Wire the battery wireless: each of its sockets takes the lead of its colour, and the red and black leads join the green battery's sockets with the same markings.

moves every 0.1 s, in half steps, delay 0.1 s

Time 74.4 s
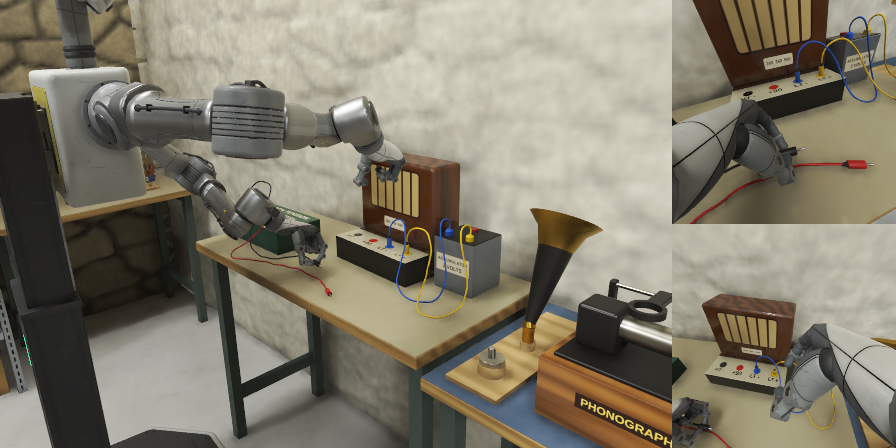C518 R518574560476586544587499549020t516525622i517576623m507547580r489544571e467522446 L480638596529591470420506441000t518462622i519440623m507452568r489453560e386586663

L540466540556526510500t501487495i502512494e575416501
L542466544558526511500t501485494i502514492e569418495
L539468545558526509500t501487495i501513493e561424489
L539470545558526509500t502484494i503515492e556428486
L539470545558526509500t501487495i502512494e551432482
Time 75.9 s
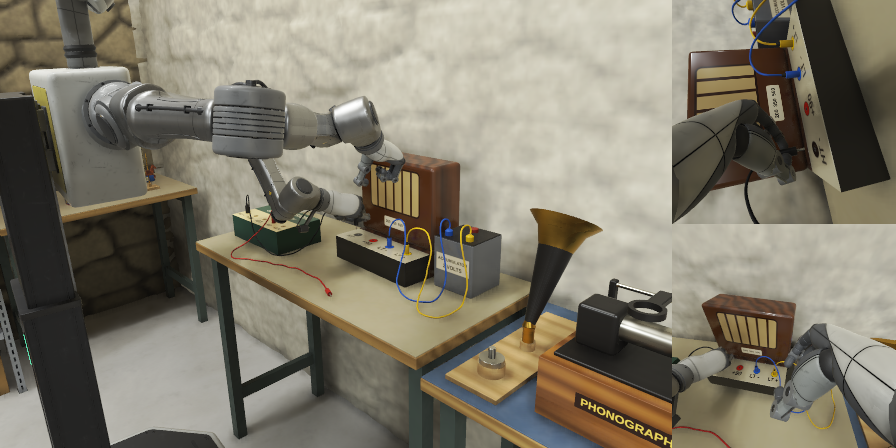C518 R518574560476586544587499549020t516525622i517576623m507547580r489544571e467521446 L510620632529550582405506530000t518462622i520440623m507452568r489453560e420545651

L499508502t501487496
L496502502t501487495
hold
hold
L497500500t501487495
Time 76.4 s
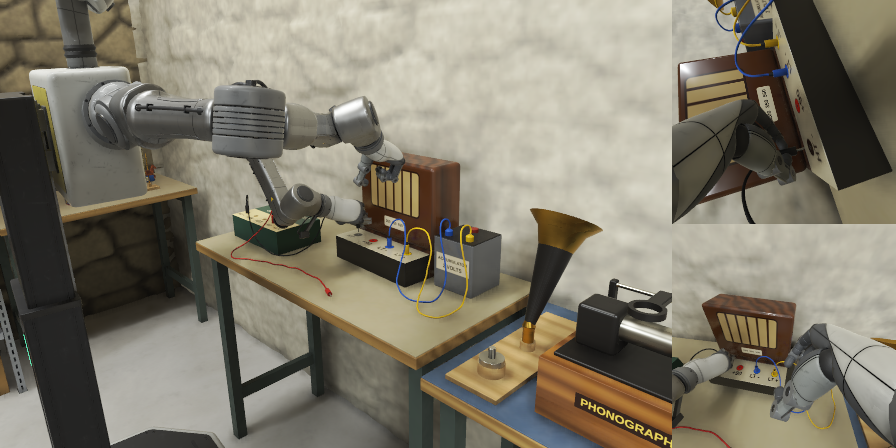C518 R518574560476586544587499549020t516525622i517576623m507547580r489544571e467521446 L511622633530547583405504532000t518462622i519439623m507452568r489453560e420546650

L497504500
L496510499
L496512499t501487495
L496510499t501487495
L497506500t501487495
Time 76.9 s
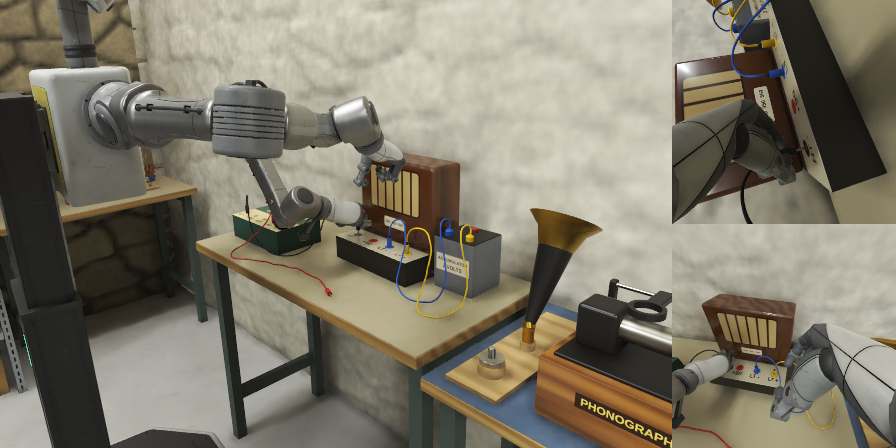C518 R518574560476586544587499549020t516525622i517576623m507547580r489544571e467521446 L511624633530548583405504532000t518462622i519439623m507452568r489453560e420548649

Lt501487495
L497500500t501487496
Lt501487496
L497500500t501487495
Lt502482493i504516491
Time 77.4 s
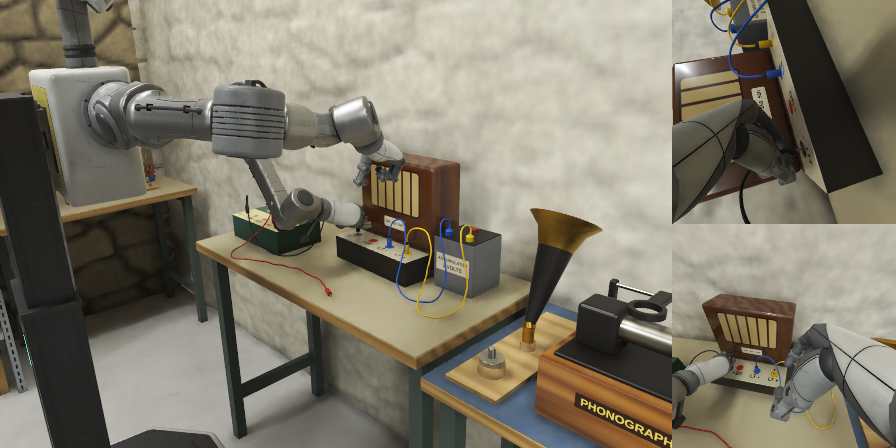C518 R518574560476586544587499549020t516525622i517576623m507547580r489544571e467521446 L511625633530548583405504532000t518462622i519440623m507452568r489453560e420548649

L494506501500500497500t502478490i504520488
L494512501499500494500t503475488i505523485
L494518501499500494500t503473487i506525483
L497522500t503470485i506527480
L497522500t503470485i506527481e490534493
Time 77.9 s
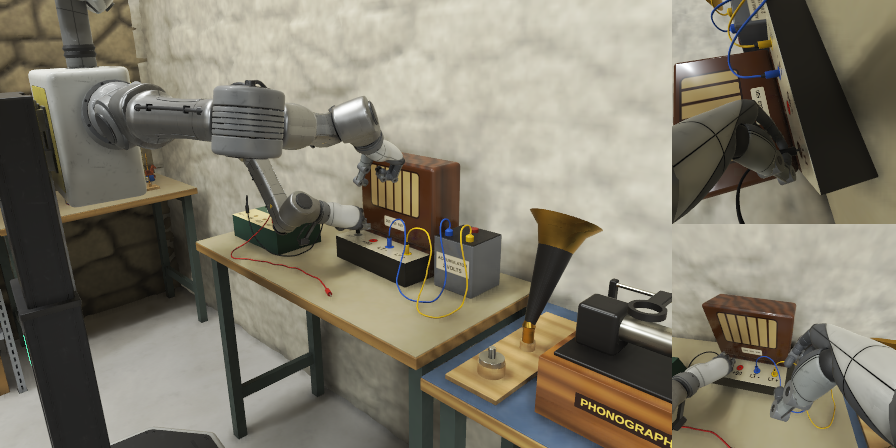C518 R518574560476586544587499549020t516525622i517576623m507547580r489544571e467521446 L510627633531547583406506532000t518461622i519440623m507452568r489453560e419551649

L496524502t504470485i506526482e488536496
L498524503t504470485e491528496
Lt504470485
L497510500t504470485
L497508500t504470485
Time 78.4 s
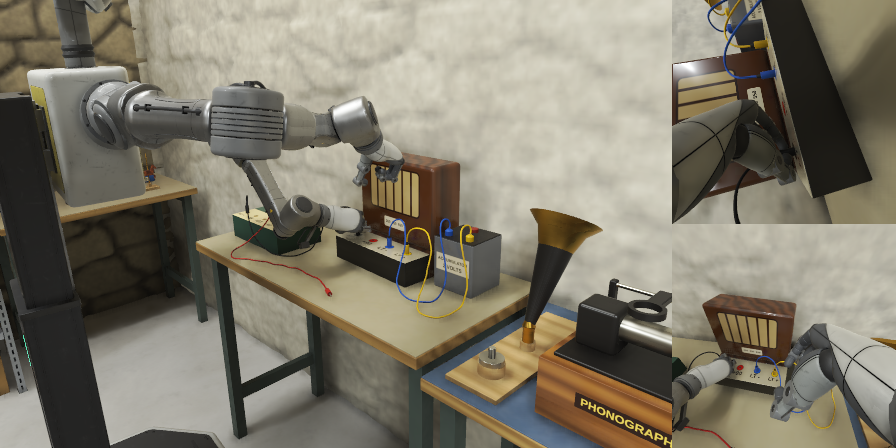C518 R518574560476586544587499549020t516525622i517576623m507547580r489544571e467522446 L510628633531547583405507532000t518462622i519441622m507452568r489453560e418555649

L497504500t504470485
L497502500t504470485
L497500500t504470485
Lt504470485
Lt504470485
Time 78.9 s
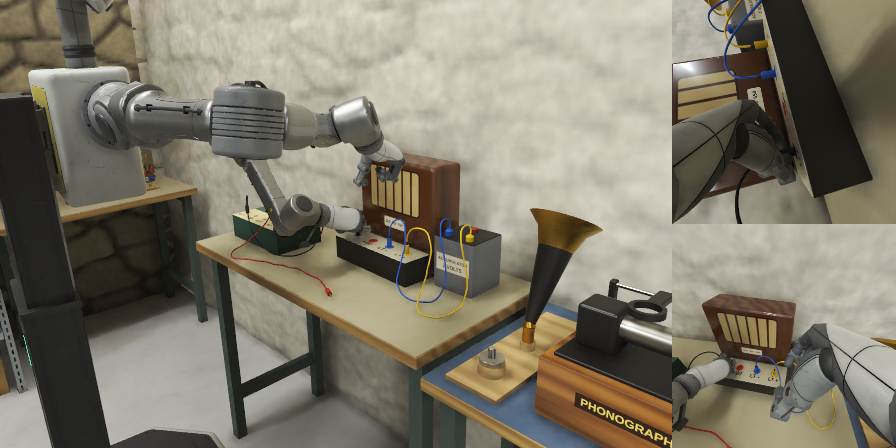C518 R518574560476586544587499549020t516525622i517576623m507547580r489544571e467522446 L510628633531547582406506532000t518462622i519441622m507452568r489453560e418554649

Lt504470485
Lt502477489i504521487
L497500500t501492497i502508496
L496498499t500501500i499500500
L496496499i499500500
L495496497t500501500i500500499
L494494491i500500499
L490492483498500499500t500502499i500498499
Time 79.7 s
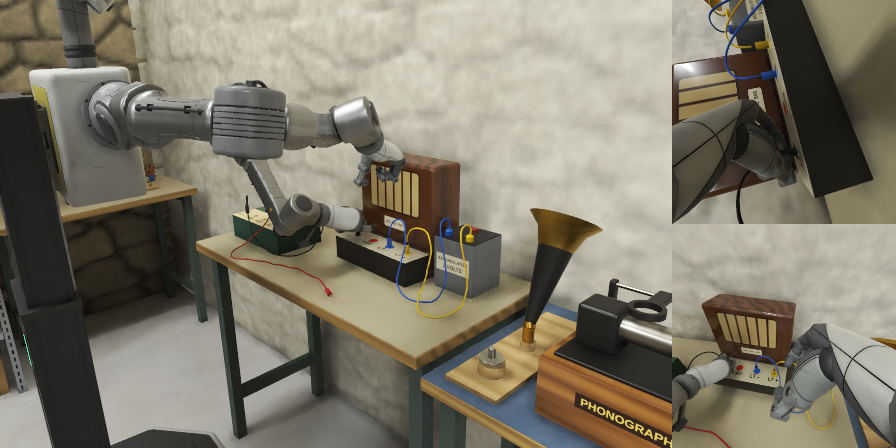C518 R519574560476586544587499549020t516525622i517576623m507547580r489544571e467521446 L510628633531547582406506532003t517464622i519439623m507452568r489453560e418554650

L485486472493498500500t499506500i499492500m500501504r500501503
L482486463484496501500t499506500i499491501m500501506r500503506
L479488453470492501500m500500506r500503507
L473494447457488502500m500500507r500502507e497502508
L469502444446486504500m500500506
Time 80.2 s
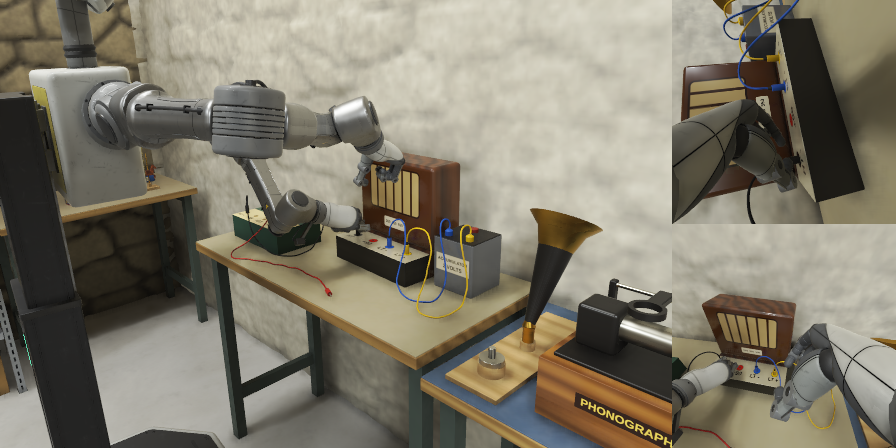C518 R518574560476586544587499549020t516525622i517576623m507547580r489544571e467521446 L507626624529556577405510529012t516469622i518430623m507453573r489456566e417554650

L467508443439484504500i500499500r500500503
L465510442437484502500m500500502
L465512442437484502500e472536519
L465514442436484504500e470540518
L465516442436484504500e464548516
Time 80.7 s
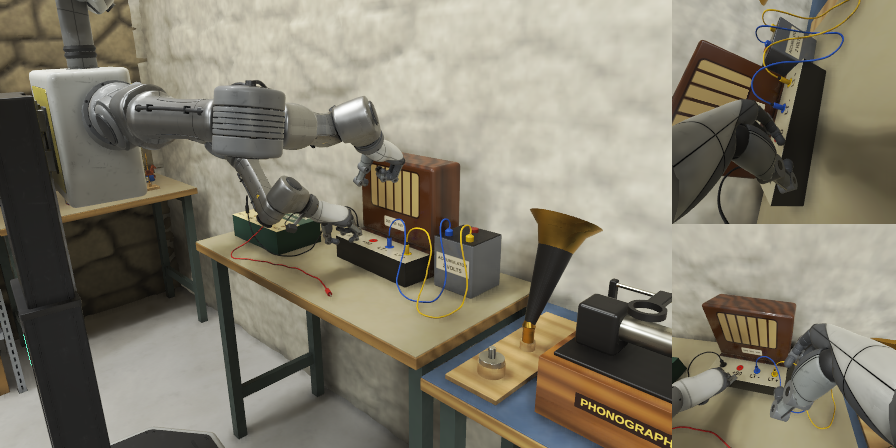C518 R518574560476586544587499549020t516525622i517576623m507547580r489544571e467521446 L499629608518589542402516508013t516470622i518429623m507453579r489457571e412559656

L464518443437484502500e458556515
L464518443437484502500e453560511
L464518443436484504500e448566508
L466520444436484504500e446572501
L469524447440486502500e444572493
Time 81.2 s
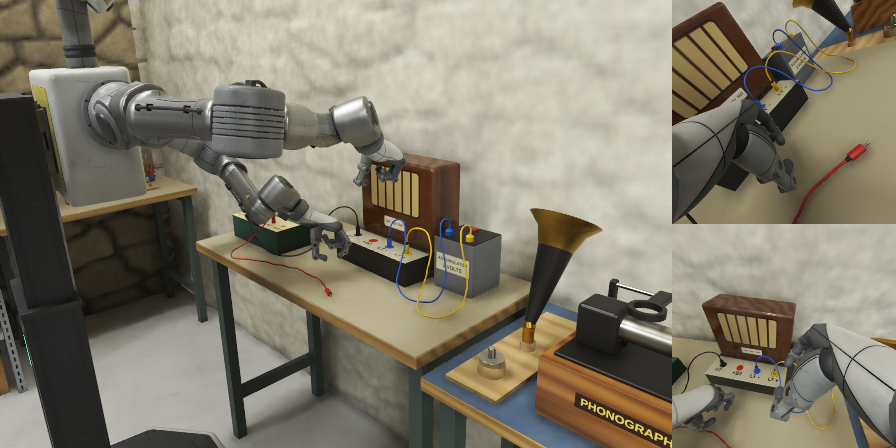C518 R518574560476586544587499549020t516525622i517576623m507547580r489544571e467521446 L490635591512599490402511486013t516470622i518429623m507453580r489457571e401573660

L476528454448488500500e447566485
L484524467461490500500
L492518480476494500500
L497508490
L497502498497500500500
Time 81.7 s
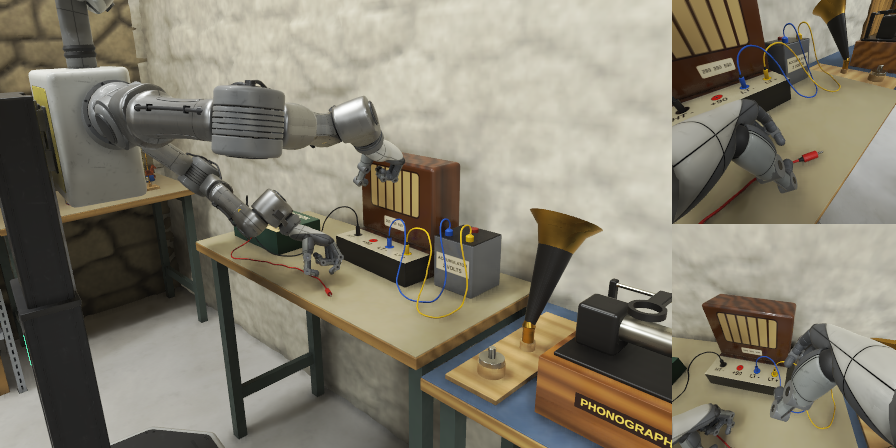C518 R518574560476586544587499549020t516525622i517576623m507547580r489544571e467521446 L486640579514587453404501473013t516470622i518429623m507453580r489457571e389588656

hold
hold
L500506490500498500500
L503516478
L507526466498496499500
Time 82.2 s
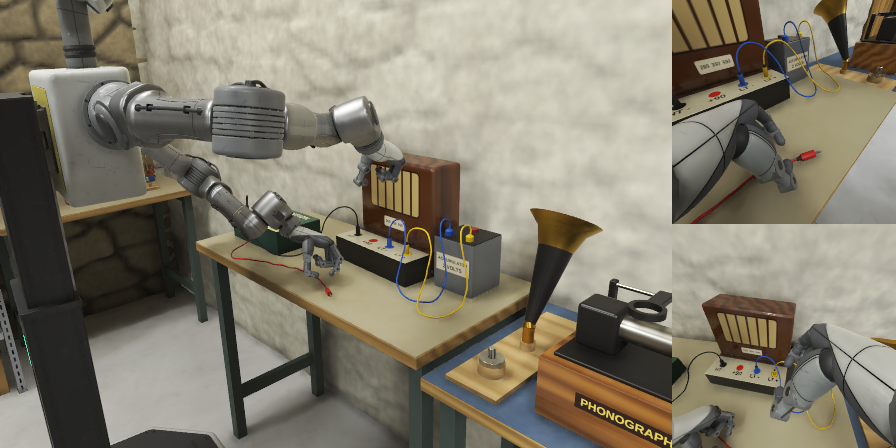C518 R518574560476586544587499549020t516525622i517576623m507547580r489544571e467522446 L486641578514587452404500473013t516470622i518429623m507453580r489457571e389589656

L508530464
L505528472
L501522481500498500500
L499514492
L498506496
